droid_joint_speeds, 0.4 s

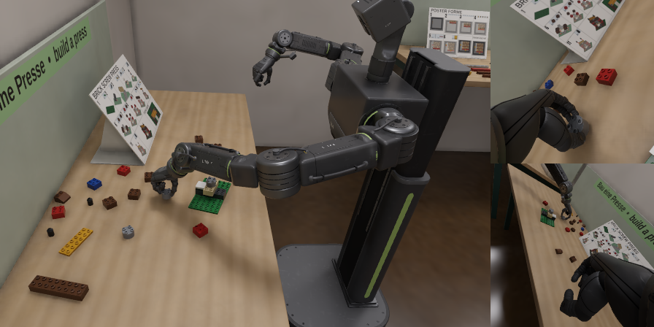R joints 95 119 -84 122 113 -69 -34, 310 -441 202, -1 -1 -100, 82 58 -1, 7, tips 15 26 91, 15 54 92, 5 37 63, -9 34 55, -18 33 50. L joints 83 21 -102 69 69 -40 33, 652 46 33, 0 0 -100, -89 46 0, 25, tips 13 -20 104, 20 -58 105, 5 -57 105, -8 -34 53, -18 -33 48. Torso joints 616. Base. Camera 520 915 737, -10 -82 -56, -99 7 8

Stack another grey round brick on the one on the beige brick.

[0.00, 0.00, -0.03, 0.00, -0.01, 0.02, -0.01, 0.91, 0.000, 0.000, 0.000, 0.000, 0.000, 0.000, 0.000, 0.000, 0.000, 0.000, 0.000, 0.000, 0.000, 0.000, 0.000, 0.22, 0.36, 0.00, 0.86, -0.03, -0.15, 0.03, 0.87, 0.000, -0.015, -0.005, -0.003, 0.010, -0.003, 0.001, 0.007, -0.001, 0.000, -0.001, -0.006, 0.001, 0.000, -0.007, 0.008, 0.000, 0.000, 0.000]
